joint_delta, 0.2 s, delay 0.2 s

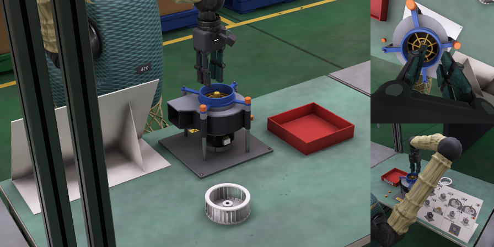R joints 150 25 44 111 -42 -69 56, 627 -73 253, -1 0 -100, -4 -100 0, 32. Torso joints 508. Base. Camera 1816 -1129 987, -68 55 -49, 65 76 -4

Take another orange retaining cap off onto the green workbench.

R489533464485469495458500 B500500500
